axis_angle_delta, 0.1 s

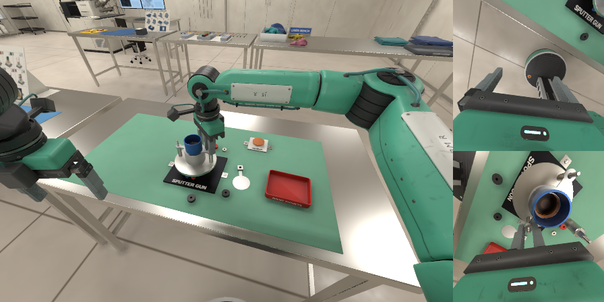R 565 38 123, -1 1 -100, 88 48 0, 17. L 347 299 207, 0 0 -100, 0 -100 0, 110. Camera 138 -1 503, 74 -2 -68, -3 -100 0

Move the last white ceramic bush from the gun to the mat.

right position: 0.0 0.0 0.5; rotation: -0.28 0.74 -0.61 0.1; gripper: 0.0
left position: 0.0 0.0 0.0; rotation: 0.80 -0.60 0.09 0.1
